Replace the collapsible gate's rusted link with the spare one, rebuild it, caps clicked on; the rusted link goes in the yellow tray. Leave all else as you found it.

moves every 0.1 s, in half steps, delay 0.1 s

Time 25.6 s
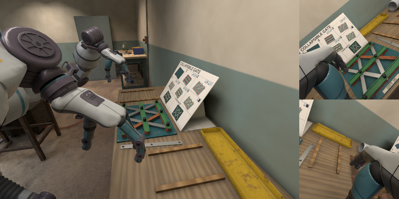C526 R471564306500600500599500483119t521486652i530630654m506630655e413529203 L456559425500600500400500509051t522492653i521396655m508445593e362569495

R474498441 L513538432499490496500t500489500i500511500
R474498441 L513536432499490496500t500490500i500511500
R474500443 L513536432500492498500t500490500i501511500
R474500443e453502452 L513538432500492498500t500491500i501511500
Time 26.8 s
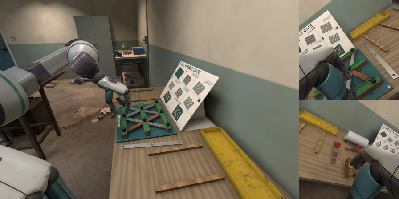C526 R455564270500600500599500484119t521486652i530630654m506630655e381536172 L464582382506600501401506488013t522466653i523420654m509446592e383513481

R483500462e456500475 L511530446500490498500t499500500i500501500m499500500
R486500468 L508526457t499506502i499492502m500500502
R489500477 L506522471
R494496487 L504514483t500504501
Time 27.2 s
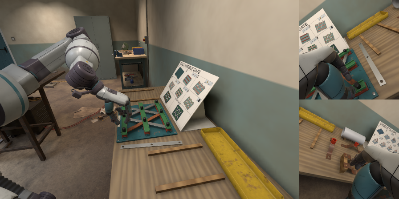C526 R452563263500600500599500484119t521486652i530630654m506630655e373537168 L466588372506600502402507483012t521465653i523420655m509446593e394503471

R497500492 L501508492
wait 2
R500500500
L500502500t500499500
L502514502t500496500i500503500
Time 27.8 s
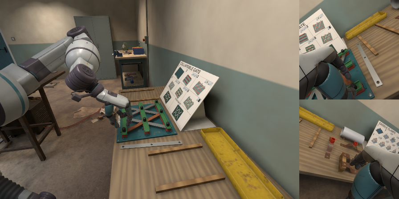C526 R451563262499600500599501484119t521486652i530630654m506630655e372537167 L467589371507600501402507483013t521466653i523418655m509446593e395502469

L504530503t500495500i500504500
L505532505t500495500i500505500
L503518504t500496500i501505500
L500506500t500496500i501505500
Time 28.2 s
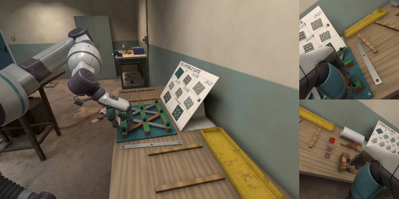C526 R451563262499600500599501484119t521486652i530630654m506630655e372537167 L467595372506600501402507483006t522460653i523422655m509446593e397504469

Lt500501500i501505500
Li500502500
Lt500496499i500504499m500500499
Lt501490497i501508497m500500496
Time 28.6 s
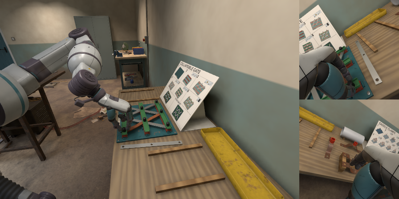C526 R451563262500600500599500484119t521486652i530630654m506630655e372537167 L467595372507600501402507483005t521460653i524426655m509446593e397504469

Lt501491498
Lm500500496
Lm500500496
L500494500m500500496
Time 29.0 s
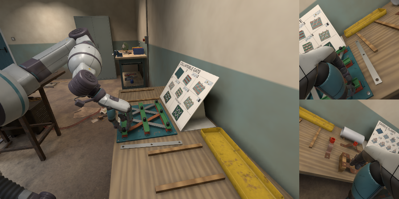C526 R451563262499600500599501484119t521486652i530630654m506630655e372537167 L467595372507600501402507483002t522458653i524427655m509445588e397504469

L500488500t500492498i501508498m500500496
L500480500m500500496
L498476500t501491498i502509498m500500496
L499478490m500500496
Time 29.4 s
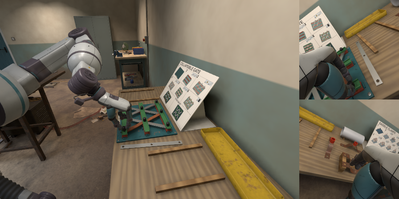C526 R451563262499600500599501484119t521486652i530630654m506630655e372537167 L467592372507600501402507483002t521458653i524427655m509445583e396503470

L503482475i501509497m500500497
L507488447
L511494416m500499498
L512498392e579446393
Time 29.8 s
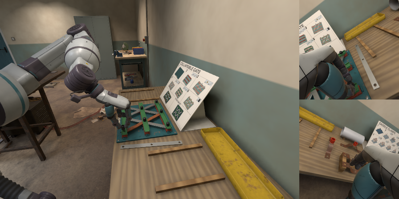C526 R451563262499600500599500484119t521486652i530630654m506630655e372537167 L468588364507600501402507483002t521458653i524427655m509445580e403494458

L512500379t502489497i502509497
L513512381i502510497
L512530388
L507546416e572522416
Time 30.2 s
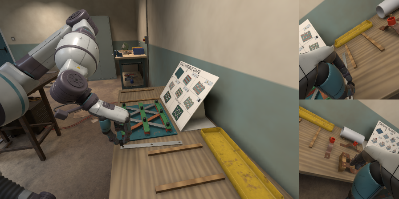C526 R451563262499600500599501484119t521486652i530630654m506630655e372537167 L471590338507600502402507483002t521458653i525427655m509444578e421486431

L504558453e567568469
L504554483e551576501
L502538500e530558512
L500518502498500498500e513532510
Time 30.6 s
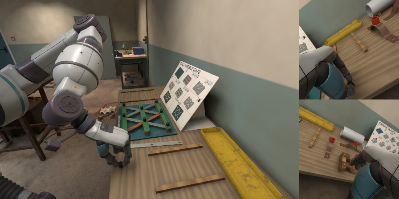C526 R452563262499600500599501484119t521486652i530630654m506630655e372537167 L472601329506600502402507483002t521458653i525427655m509444578e432499427

L498506500
hold
Lt502491497i501508497
hold
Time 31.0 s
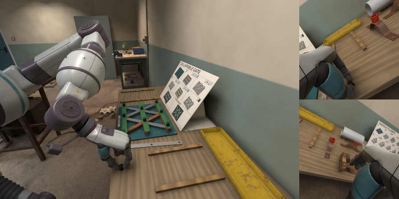C526 R451563262500600500599500484119t521486652i530630654m506630655e372537167 L472603329507600501402507483002t521458653i525427655m509444578e432500428

hold
L500502500t501494498i500506498e505512505
Lt500498500i500502500e507522509
Lt500501500i501500500e507524509
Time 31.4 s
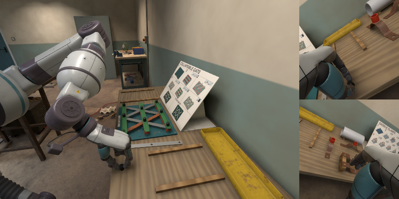C526 R451563262500600500599500484119t521486652i530630654m506630655e372537167 L472603329507600501402507483002t521458653i524426654m509444578e433502429

Li501500500e507524509
Lt500501500i500499500e507526509
L500498500t500501500e506524511
L500486500t500503500i499497500e502522514
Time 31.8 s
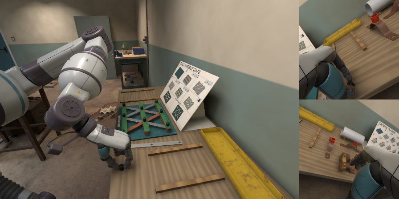C526 R451563262499600500599501484119t521486652i530630654m506630655e372537167 L472603329507600501402507483005t521460653i525425655m509444578e435508431

L502470502t500507500i499494500m500501505e494506515
L507452509t500505500e483488520
L519440522i499496500m500501510e472480532
L543448549m500500506e463494553
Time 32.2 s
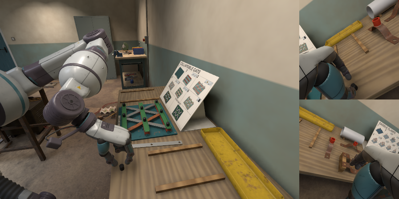C526 R451563262499600500599501484119t521486652i530630654m506630655e372537167 L473595330507600501402507483013t521465653i524419655m509445583e431506436

L566464572e459512570
L580482586m500500503e459524572
L582496590e462524561
L582502590m500500503e463518553
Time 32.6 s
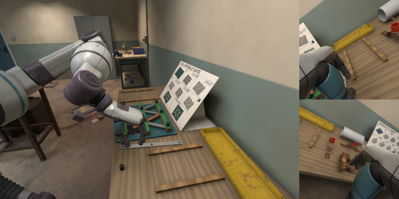C526 R451563262500600500599500484119t521486652i530630654m506630655e372537167 L488588346507600501402507483013t521465653i523418655m509446589e422510451

L582498588m499500503
L580498588
L580500590
L575502583m500500501
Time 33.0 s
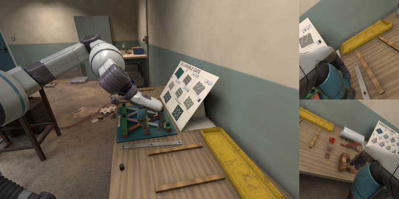C526 R451563262500600500599500484119t521486652i530630654m506630655e372537167 L505588366506600501402506483013t521465653i523418655m508446592e416514460

L566504572e489524522
L547504552
L530504532
L514504514
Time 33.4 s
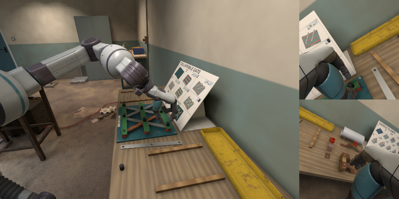C526 R451563262500600500599500484119t521486652i530630654m506630655e372537167 L518589380506600501402506483013t521465653i523418655m508446593e414518463

hold
hold
hold
L498518500t500499500i500502500
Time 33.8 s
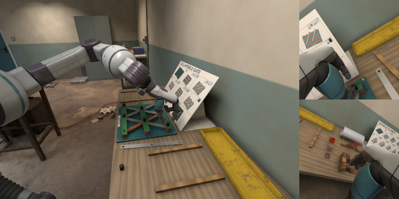C526 R451563262499600500599501484119t521486652i530630654m506630655e372537167 L519590381507600501402507483013t521465653i523418655m508446593e414518463

L498534502t500496500i500505500
L498530502
L500514500t500496500i500505500
Lt500496500i501505500
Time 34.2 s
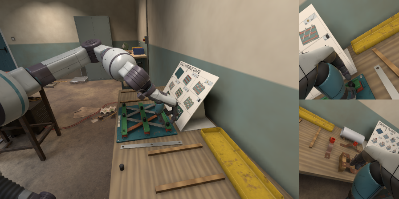C526 R451563262499600500599501484119t521486652i530630654m506630655e372537167 L519595381507600501402507483008t521462653i523422655m508446593e415520463

Li501505500
Lt500497500i500501500
Lt500496500
Lt500501500i500503499
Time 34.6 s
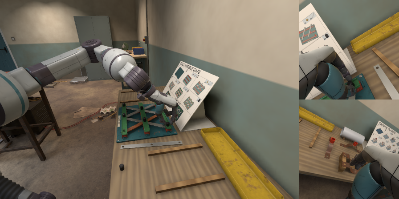C526 R451563262499600500599501484119t521486652i530630654m506630655e372537167 L519595381507600501402507483003t521459653i524425655m508446593e415520463

Lt500497499i501507498m500500499
Lt501493498i502512497m500501496
Lt501489497i502514496
L498492500m500500496
L498484500m500500496
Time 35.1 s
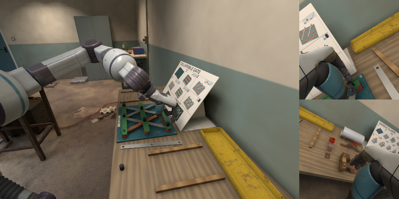C526 R451563262499600500599501484119t521486652i530630654m506630655e372537167 L519595381507600501402507483001t521458653i524427655m508446589e415520463

L498476500m500500496
L498474498m500500496
L496480488t502489497m500500496
L492486471
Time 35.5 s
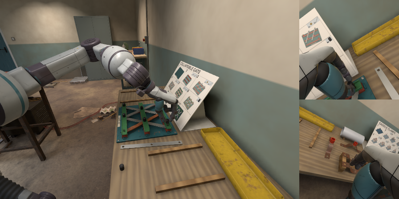C526 R451563262500600500599500484119t521486652i530630654m506630655e372537167 L518590380507600501402507483001t521458653i524427655m508446584e414518463

L482492442m500500496e523488473
L475496417
L469500401
L466500392m500499498
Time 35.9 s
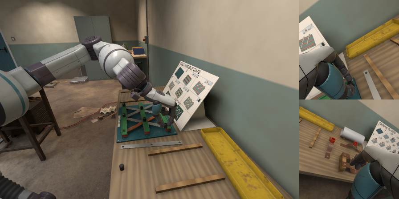C526 R451563262499600500599501484119t521486652i530630654m506630655e372537167 L513589364507600501402507483001t521458653i524427655m508446580e420513454

L465502388e547472427
L465506390e548480423
L469524399e547488425
L473542415e544500432
